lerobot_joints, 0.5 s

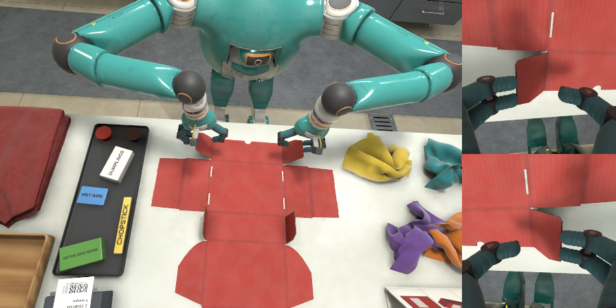R joints 104 71 -61 123 -83 87 -12, 439 -139 62, 3 13 -99, -3 -99 -13, 43, tips 0 -30 129, 12 31 129, -12 30 130. L joints 112 71 -70 121 -80 83 -16, 443 130 63, 0 -13 -99, -2 -99 13, 44, tips 0 30 130, 12 -31 130, -12 -31 130. Torso joints 350. Base. Camera 807 -104 742, -44 6 -90, -2 100 7
{"right_j1.pos": 104.5, "right_j2.pos": 71.2, "right_j3.pos": -60.8, "right_j4.pos": 122.7, "right_j5.pos": -83.1, "right_j6.pos": 87.2, "right_j7.pos": -11.8, "right_grip.pos": 34, "right_thumb_x.pos": 0.0, "right_thumb_y.pos": -29.6, "right_thumb_z.pos": 129.1, "right_index_x.pos": 11.5, "right_index_y.pos": 30.8, "right_index_z.pos": 128.7, "right_middle_x.pos": -11.5, "right_middle_y.pos": 30.4, "right_middle_z.pos": 130.0, "left_j1.pos": 112.3, "left_j2.pos": 70.9, "left_j3.pos": -70.2, "left_j4.pos": 120.5, "left_j5.pos": -80.0, "left_j6.pos": 83.0, "left_j7.pos": -15.5, "left_grip.pos": 35, "left_thumb_x.pos": 0.0, "left_thumb_y.pos": 30.5, "left_thumb_z.pos": 130.0, "left_index_x.pos": 11.5, "left_index_y.pos": -31.0, "left_index_z.pos": 129.9, "left_middle_x.pos": -11.5, "left_middle_y.pos": -31.1, "left_middle_z.pos": 129.8, "t1.pos": 349.7, "forward.pos": 0.0, "left.pos": 0.0, "turn_left.pos": 0.0}

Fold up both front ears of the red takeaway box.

{"right_j1.pos": 103.2, "right_j2.pos": 67.2, "right_j3.pos": -59.9, "right_j4.pos": 122.1, "right_j5.pos": -83.7, "right_j6.pos": 79.6, "right_j7.pos": -9.8, "right_grip.pos": 29, "right_thumb_x.pos": 0.0, "right_thumb_y.pos": -29.7, "right_thumb_z.pos": 129.1, "right_index_x.pos": 11.5, "right_index_y.pos": 21.8, "right_index_z.pos": 128.7, "right_middle_x.pos": -11.5, "right_middle_y.pos": 27.3, "right_middle_z.pos": 130.5, "left_j1.pos": 110.0, "left_j2.pos": 67.0, "left_j3.pos": -67.9, "left_j4.pos": 119.8, "left_j5.pos": -80.2, "left_j6.pos": 75.9, "left_j7.pos": -13.4, "left_grip.pos": 30, "left_thumb_x.pos": 0.0, "left_thumb_y.pos": 30.6, "left_thumb_z.pos": 130.0, "left_index_x.pos": 11.5, "left_index_y.pos": -24.7, "left_index_z.pos": 130.3, "left_middle_x.pos": -11.5, "left_middle_y.pos": -24.6, "left_middle_z.pos": 131.3, "t1.pos": 350.6, "forward.pos": 0.0, "left.pos": -0.1, "turn_left.pos": 0.0}
